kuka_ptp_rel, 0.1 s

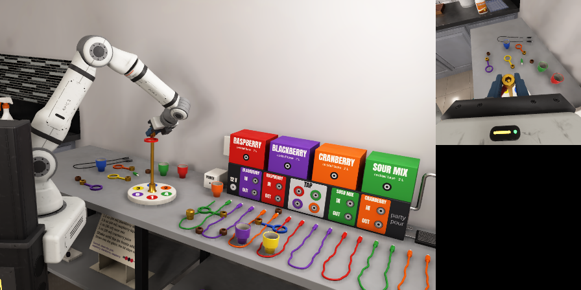R joints 60 24 105 54 77 51, 445 -317 1146, 59 56 -58, 69 -73 0, 26. Torso joints 558. Base. Camera -1110 -522 1518, 97 -5 -26, -4 -100 5

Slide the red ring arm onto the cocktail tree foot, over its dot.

PTP_REL {A1 0.03, A2 0.93, A3 0.42, A4 0.37, A5 -0.61, A6 -1.26}
GRIP(0.4)
